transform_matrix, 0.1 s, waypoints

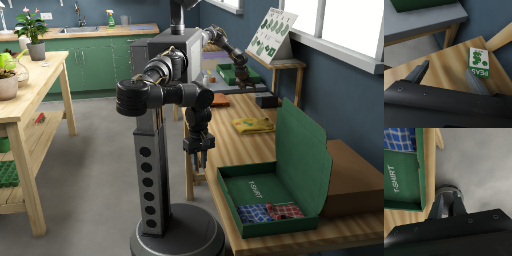R 237 -497 972, 0 0 -100, -77 -64 0, 24. L 346 746 879, 18 65 -74, 96 -27 0, 88. Base. Camera 459 -1657 1658, -19 89 -41, 98 20 -2
right matrix: 0.641 -0.768 0.003 0.237 -0.768 -0.641 0.002 -0.497 0.001 -0.003 -1.000 0.972; gripper: 0.024
left matrix: 0.197 0.964 0.181 0.346 0.714 -0.267 0.647 0.746 0.672 0.002 -0.741 0.879; gripper: 0.088
base: 0.000 0.000 0.000

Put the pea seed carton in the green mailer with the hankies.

right matrix: 0.632 -0.775 0.004 0.238 -0.775 -0.632 0.000 -0.496 0.002 -0.004 -1.000 0.972
left matrix: 0.270 0.927 0.260 0.349 0.682 -0.375 0.629 0.750 0.680 0.007 -0.733 0.880; gripper: 0.091
